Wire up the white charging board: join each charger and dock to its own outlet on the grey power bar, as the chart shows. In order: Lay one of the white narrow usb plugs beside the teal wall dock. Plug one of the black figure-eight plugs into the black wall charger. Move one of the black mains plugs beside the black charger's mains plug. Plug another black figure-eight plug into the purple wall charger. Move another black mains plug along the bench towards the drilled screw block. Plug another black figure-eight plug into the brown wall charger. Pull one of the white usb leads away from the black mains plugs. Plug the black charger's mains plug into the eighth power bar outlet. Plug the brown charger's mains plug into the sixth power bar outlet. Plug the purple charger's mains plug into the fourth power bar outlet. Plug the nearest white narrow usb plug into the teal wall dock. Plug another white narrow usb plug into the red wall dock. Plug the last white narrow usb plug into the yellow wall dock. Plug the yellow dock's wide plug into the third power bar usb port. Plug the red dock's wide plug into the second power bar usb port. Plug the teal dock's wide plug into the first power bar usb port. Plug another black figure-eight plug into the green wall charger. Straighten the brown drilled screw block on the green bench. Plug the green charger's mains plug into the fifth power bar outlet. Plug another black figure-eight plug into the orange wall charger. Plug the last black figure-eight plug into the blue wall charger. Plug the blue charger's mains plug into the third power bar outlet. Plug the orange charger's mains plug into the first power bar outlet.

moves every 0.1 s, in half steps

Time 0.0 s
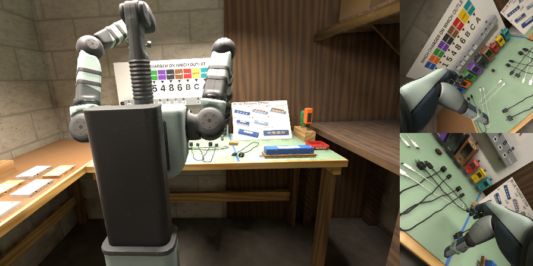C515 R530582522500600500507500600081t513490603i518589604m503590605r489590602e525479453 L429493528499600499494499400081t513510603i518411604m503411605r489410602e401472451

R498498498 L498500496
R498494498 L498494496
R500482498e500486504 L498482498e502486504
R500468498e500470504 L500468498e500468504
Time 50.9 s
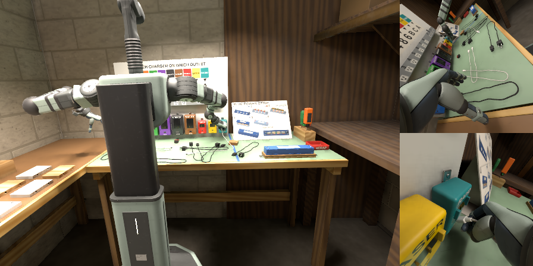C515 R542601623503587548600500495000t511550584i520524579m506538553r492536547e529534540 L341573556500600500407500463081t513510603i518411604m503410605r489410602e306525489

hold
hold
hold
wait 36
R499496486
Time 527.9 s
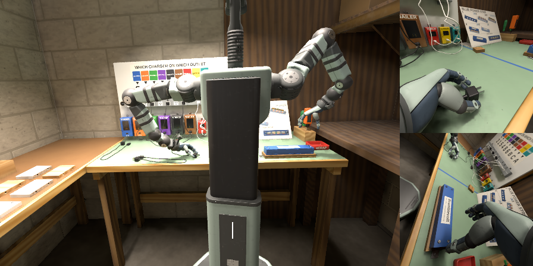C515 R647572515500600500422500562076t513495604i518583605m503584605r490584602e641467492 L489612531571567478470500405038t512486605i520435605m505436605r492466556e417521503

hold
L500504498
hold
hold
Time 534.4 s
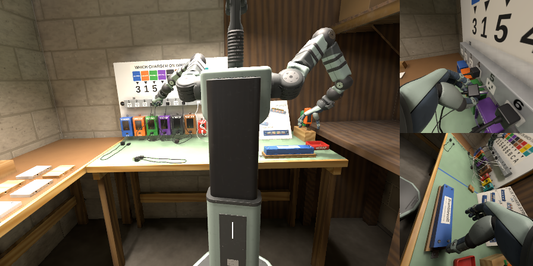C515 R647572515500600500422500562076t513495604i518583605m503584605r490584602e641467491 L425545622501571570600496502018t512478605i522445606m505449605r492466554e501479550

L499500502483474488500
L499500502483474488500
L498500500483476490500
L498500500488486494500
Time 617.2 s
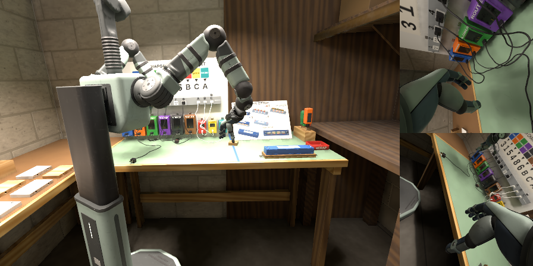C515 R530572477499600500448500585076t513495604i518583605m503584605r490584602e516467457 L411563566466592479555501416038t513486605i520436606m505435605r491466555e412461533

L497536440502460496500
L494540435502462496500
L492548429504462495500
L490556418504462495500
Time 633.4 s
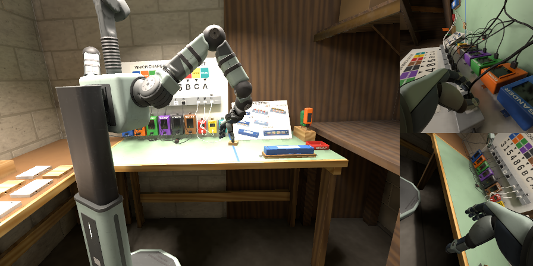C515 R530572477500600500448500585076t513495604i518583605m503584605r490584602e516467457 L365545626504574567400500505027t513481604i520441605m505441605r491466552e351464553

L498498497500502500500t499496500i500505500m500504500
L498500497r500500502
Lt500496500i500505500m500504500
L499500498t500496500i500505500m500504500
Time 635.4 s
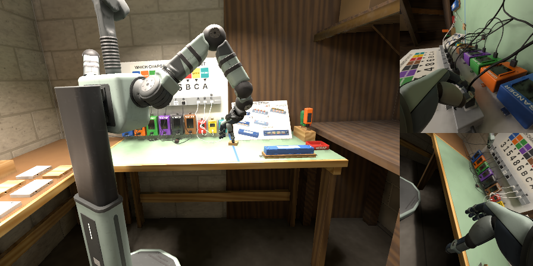C515 R530572476499600500448499585076t513495604i518583605m503584605r490584602e516467457 L365546629505575566400500507000t514464602i519458604m507452603r491466550e349467556

Lt500492497i499504499m498506500r500499498
Lt500493497i499503499
Lt500494498m499505500r500499499
Lt500496498i500502499r500499499
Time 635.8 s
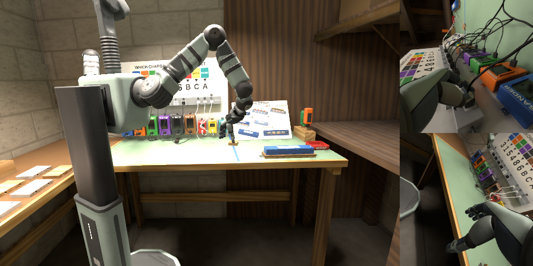C515 R530572476499600500448499585076t513495604i518583605m503584605r490584602e516467457 L365546629505575566400500507000t513465603i519458604m506452603r491464547e349467556

Lm499504500
L493498526
L496500512t500502500i500496500m499499501r500500501
L499500498t499512502i501486502m499491503r500502505
L499500498t499519502i501483501m500485502r500501506
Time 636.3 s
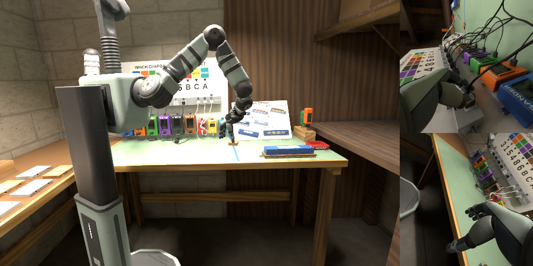C515 R530572477500600500448500585076t513495604i518583605m503584605r490584602e516467457 L365546629504575567400499506008t513471604i520450605m506450603r491465550e350466556

L498498497t499518502i500482501m500483502
L499486487m500483502r500501504
L497474473t500505500m499489502r500501503
L487466461m499498501
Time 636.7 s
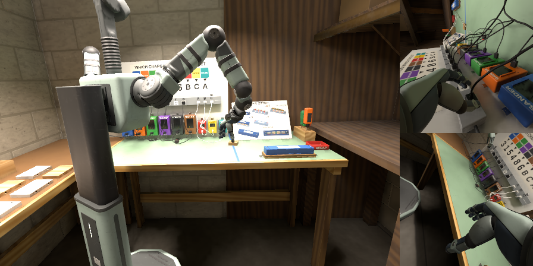C515 R530572477499600500448500585076t513495604i518583605m503584605r490584602e516467457 L365543626504574567400500506039t512485605i520436606m506432605r491466555e351463553

L474464460m500502500
L458472465e497486485
L450482475e495498496
L464492488m500501500
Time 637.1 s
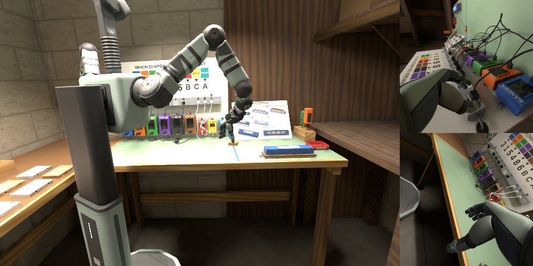C515 R530572477500600500448500585076t513495604i518583605m503584605r490584602e516467457 L356538619504574567400500506038t512486605i520436606m506435605r491466555e350460549

hold
hold
hold
hold
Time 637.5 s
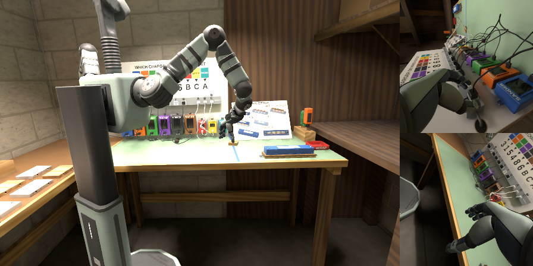C515 R530572477499600500448500585076t513495604i518583605m503584605r490584602e516467457 L356538620504574567400500506038t512486605i520436606m506435605r491466555e349460549

hold
L486494478t500503500i500497500m500497500
L471488455t500507500i500493500m500494500
L457482430t500510500i500490500m500491500
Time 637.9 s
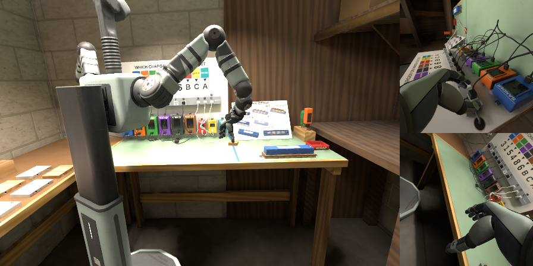C515 R530572477500600500448500585076t513495604i518583605m503584605r490584602e516467457 L352536614504574567400500506046t512489605i520431606m506431605r491466556e348458547

L450480415t500511500i500489500m500489500
L449480414t500511500i500490500m500490500
L452480419
L462486437
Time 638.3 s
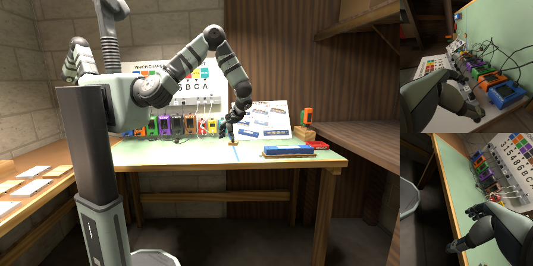C515 R530572477500600500448500585076t513495604i518583605m503584605r490584602e516467457 L343533599504574567400500506067t512501605i520421606m506421605r491466556e345454538

L473490455
L485494476
hold
hold
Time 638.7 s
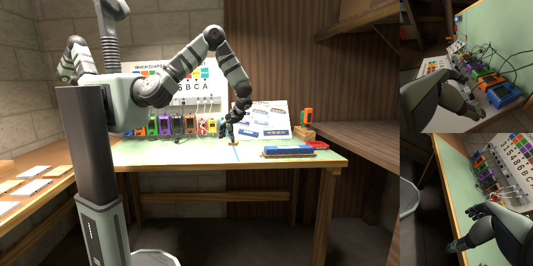C515 R530572477500600500448500585076t513495604i518583605m503584605r490584602e516467457 L339531593504574567400500506070t512502605i520420606m506420605r491466556e344453535

hold
hold
hold
hold
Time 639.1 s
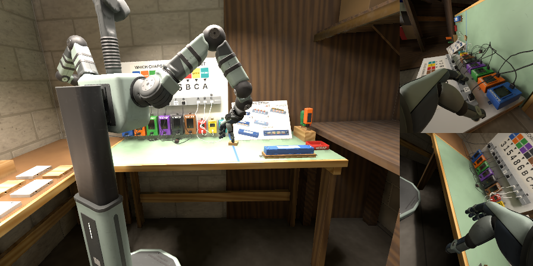C515 R530572477500600500448500585076t513495604i518583605m503584605r490584602e516467457 L339531593504574567400500506070t512502605i520420606m506420605r491466556e344453535

hold
hold
hold
hold
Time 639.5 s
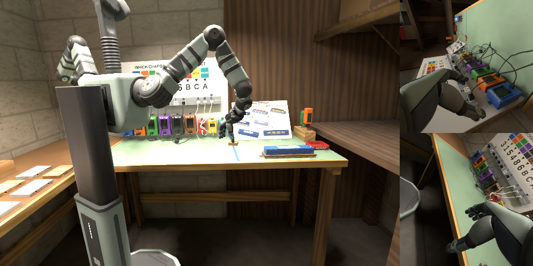C515 R530572477500600500448500585076t513495604i518583605m503584605r490584602e516467457 L339531593504574567400500506070t512502605i520420606m506420605r491466556e344453535

done
